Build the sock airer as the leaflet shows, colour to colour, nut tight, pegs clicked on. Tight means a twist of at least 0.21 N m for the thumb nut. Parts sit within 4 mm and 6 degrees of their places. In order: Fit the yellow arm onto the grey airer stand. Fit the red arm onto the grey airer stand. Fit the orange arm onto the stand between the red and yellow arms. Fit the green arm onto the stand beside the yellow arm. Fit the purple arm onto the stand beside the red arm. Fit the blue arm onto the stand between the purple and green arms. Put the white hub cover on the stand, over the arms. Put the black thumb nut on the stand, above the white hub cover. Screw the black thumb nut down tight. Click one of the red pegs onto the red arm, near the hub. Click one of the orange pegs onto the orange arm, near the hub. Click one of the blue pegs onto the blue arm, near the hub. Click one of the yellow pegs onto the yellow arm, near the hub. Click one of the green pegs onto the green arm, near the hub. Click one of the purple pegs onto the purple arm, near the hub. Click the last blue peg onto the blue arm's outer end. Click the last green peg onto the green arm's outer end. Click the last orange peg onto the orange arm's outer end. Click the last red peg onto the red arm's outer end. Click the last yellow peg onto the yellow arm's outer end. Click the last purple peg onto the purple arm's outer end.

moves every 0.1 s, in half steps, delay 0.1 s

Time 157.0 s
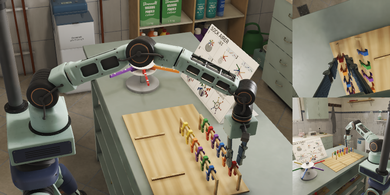C534 R576754537500600499404499473028e494661560

R500500500500500500472
hold
hold
hold
hold
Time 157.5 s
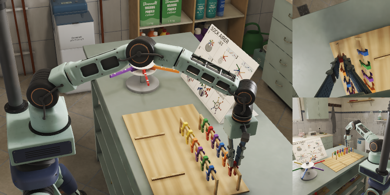C534 R576754537500600499404499473015e494661560

hold
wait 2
R500470500
R500438500
R499402503
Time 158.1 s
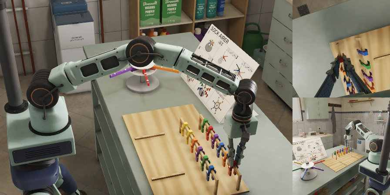C534 R576752537500600499404500473014e494660560

R497382506
R488376524
R476384544
R460404569
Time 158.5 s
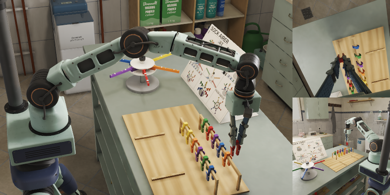C534 R575728540500600499404500473014e489652560

R449422588500502500500
R441446602
R438466610501504502500
R436482613
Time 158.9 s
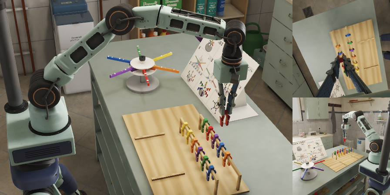C534 R564710558501600499403501474014e477636570

R436492613501504502500
R436498613e444468548
R436498613501502502500e447474544
R435500616499504503500e448478534
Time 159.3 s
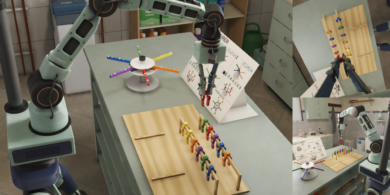C534 R550708583501600500403501477014e463626581

R434500614e454480529
R435500616501502502500e456484528
R434500614501502502500
R434500614501504502500
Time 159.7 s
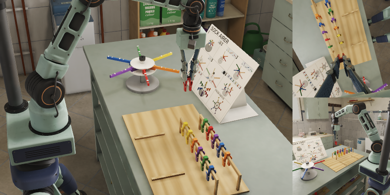C534 R538708605500600499402500479014e452622588

R434500614500504500500
R436500613
R435500616503502501500
R436504613503504501500
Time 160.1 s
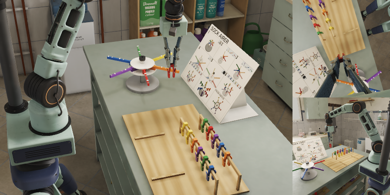C534 R521708633500600499402500481014e445621595

R436512613
R436524613500504500500
R438538610
R448560593
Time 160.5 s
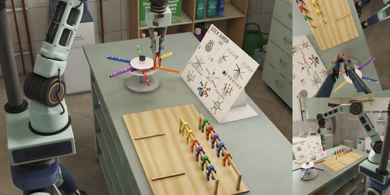C534 R507711658500600499401500484014e441624604

R458576574
R473574544
R489558517
R497530504
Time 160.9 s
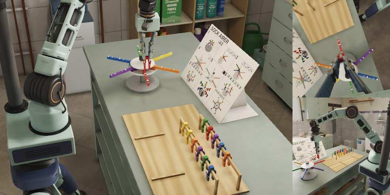C534 R498725674500600499401500485014e440630614

R500508500
hold
hold
R500520500
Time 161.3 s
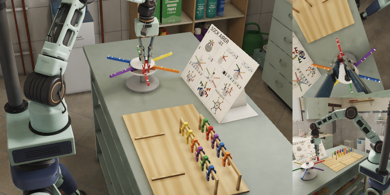C534 R498729675500600500401500485014e441631615

R500540500501498502500
R500552500
R500548500
R497542499
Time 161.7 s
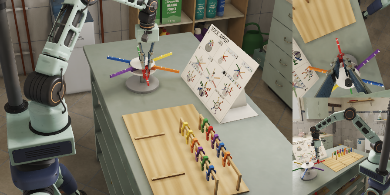C534 R498738675499600500401499484014e442633616

R500532500
R500522500
R500518500
R500510500
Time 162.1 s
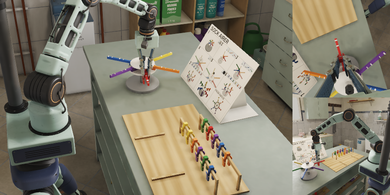C534 R498744675499600501401499484014e443635618

hold
hold
R501502497500500500514
hold
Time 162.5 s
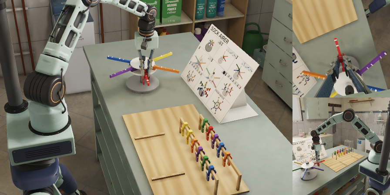C534 R497745675500600501401500484014e443636619

hold
hold
R503486496
R510460488
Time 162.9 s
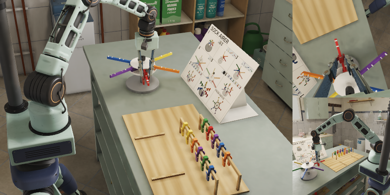C534 R498745675500600500401500484028e443636619

R525444462
R545446426
R559458398
R564474391501498502500
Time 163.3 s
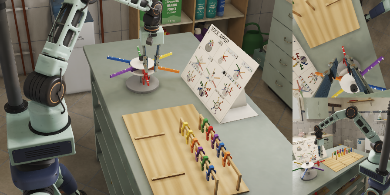C534 R503735666500600501401500484028e444630612

R567486387500496500500
R570494384498496501500
R569498386498496501500
R567500387498496501500
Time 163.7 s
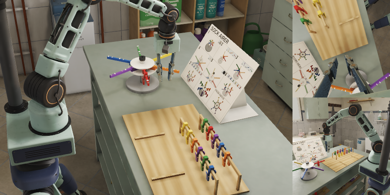C534 R520731638499600501402499481028e449626601

R568500385499496498500
R568500385499496498500
R571500386
R569500386500496500500
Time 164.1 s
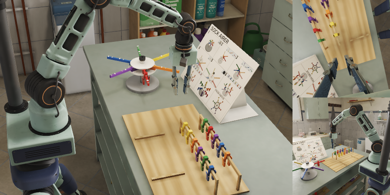C534 R534731613499600501402500478028e456626593

R568500385
R569500386499496498500
R569502386
R568506385499496498500
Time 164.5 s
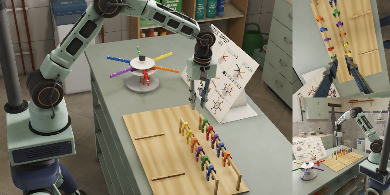C534 R547731591499600501403499476028e466630584

R568510385
R568516389499496498500
R565530393
R560550400
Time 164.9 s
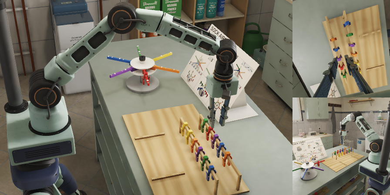C534 R564734563499600500404499472028e479639574

R546560424
R526560459
R509542486
R501518497
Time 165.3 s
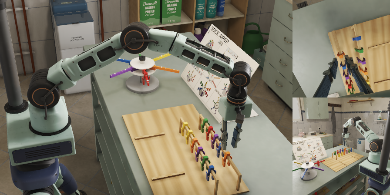C534 R572746549499600500404499472028e490652565

hold
R501500502
hold
R501508502
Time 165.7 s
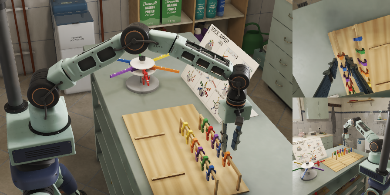C534 R572747549500600500404500472028e490653565

R499522503
R499532503
R501532502
R500522500
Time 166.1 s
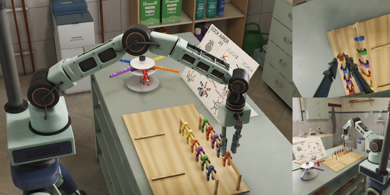C534 R573752550500600500404500472028e491654566

R500510500
hold
hold
R500500500500500500472
hold
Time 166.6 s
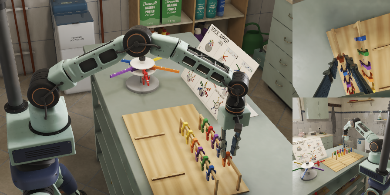C534 R573754550500600500404500472028e491655566

hold
hold
hold
hold
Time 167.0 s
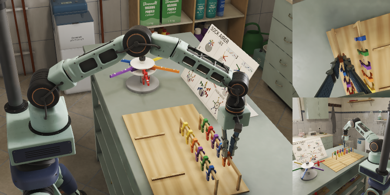C534 R573754550500600500404500472014e491655566

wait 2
R500470500
R500438500
R499402503
R498386513
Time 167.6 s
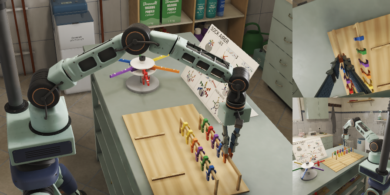C534 R573748550500600500404500472014e490652566

R488382538
R476396565501498502500
R466420593500490500500
R458446608498480501500
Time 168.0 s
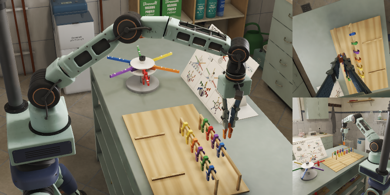C534 R570723557501600500404501472014e483643569

R455466619499474503500
R454480622501474502500
R454490622501474502500
R452496623501474502500
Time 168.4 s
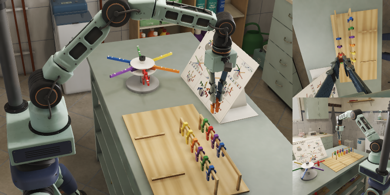C534 R560715582501600500410500456014e473634579

R453500625501474502500
R453500625500474500500
R453500625500474500500
R453500620503474501500
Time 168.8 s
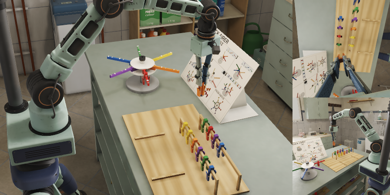C534 R550714610500600499421500439014e466631588

R453500620503472501500
R454500622501474502500
R453500625500474500500
R453502625502474499500
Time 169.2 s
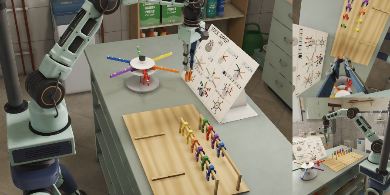C534 R540714636500600500434500425014e462632597

R453502620502474499500
R456506621501474502500
R456514621501474502500
R456522618502476499500
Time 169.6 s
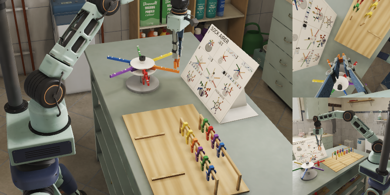C534 R529715664500600500451500413014e461639609

R456538614502482499500
R463554597502490499500
R476560565
R489550531
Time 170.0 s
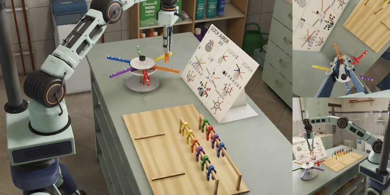C534 R520723687500600499463499407014e462653622

R498526508
R501510502
hold
hold
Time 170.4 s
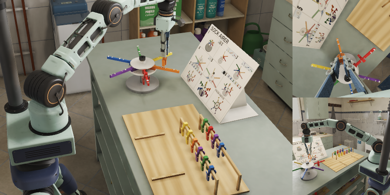C534 R518730692500600501464501407014e461656625

R499520498501500502500
R497540499
R499552498501502502500
R500548500
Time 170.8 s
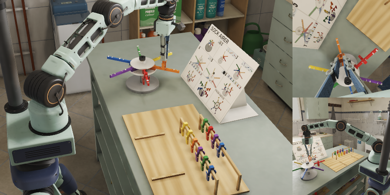C534 R518735692499600501464501407014e462657625

R500540500
R500532500
R500524500
R500518500
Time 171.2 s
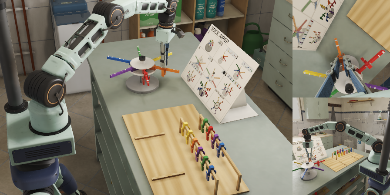C534 R518743692499600501463501407014e462659625

hold
hold
R502504499
hold
R502504499500500500514
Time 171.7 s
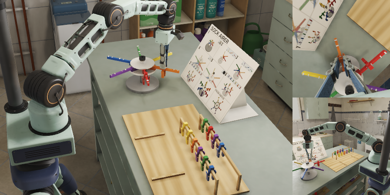C534 R518745692499600501463501407014e462659626

hold
hold
hold
R501494497
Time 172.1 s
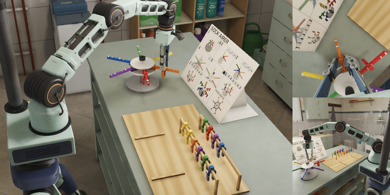C534 R518746692499600501463501407028e462659626

R506474486
R513456466
R528452429500506500500
R541462394500514500500
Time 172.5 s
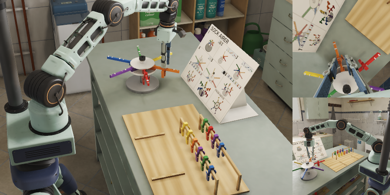C534 R520739686500600501463501407028e462655623

R550476376498522501500
R548486373498526501500
R550494372498530501500
R550496372498530501500
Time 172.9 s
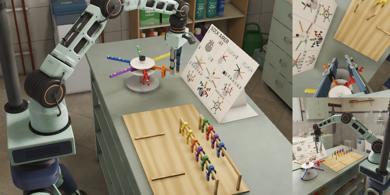C534 R531735660500600501447501415028e463642610

R550498372498530501500
R549500374498530501500
R551500373497530499500
R551500373499530498500
